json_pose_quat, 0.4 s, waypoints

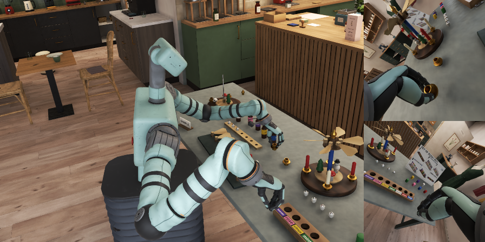R 321 -546 311, 0 1 -100, 100 -8 0, 0, tips 12 36 104, 18 44 105, 3 41 105. L 579 137 54, 1 0 -100, -79 62 0, 13, tips 12 -25 104, 17 -52 106, 3 -49 104. Base. Camera 86 -1211 928, 4 89 -45, 99 -9 -10
{"right": {"position": [0.321, -0.546, 0.311], "rotation": [0.002, -0.736, -0.677, -0.002], "gripper": 0.000, "thumb": [0.012, 0.036, 0.104], "index": [0.018, 0.044, 0.105], "middle": [0.003, 0.041, 0.105]}, "left": {"position": [0.579, 0.137, 0.054], "rotation": [0.003, -0.439, 0.899, 0.000], "gripper": 0.013, "thumb": [0.012, -0.025, 0.104], "index": [0.017, -0.052, 0.106], "middle": [0.003, -0.049, 0.104]}, "base": [0.000, 0.000, 0.000]}

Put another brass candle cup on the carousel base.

{"right": {"position": [0.320, -0.545, 0.311], "rotation": [0.002, -0.736, -0.677, -0.001], "thumb": [0.013, 0.040, 0.103], "index": [0.018, 0.042, 0.104], "middle": [0.003, 0.040, 0.104]}, "left": {"position": [0.546, 0.214, 0.097], "rotation": [0.001, -0.472, 0.881, 0.000], "gripper": 0.000, "thumb": [0.014, -0.037, 0.101], "index": [0.017, -0.042, 0.102], "middle": [0.003, -0.048, 0.104]}}
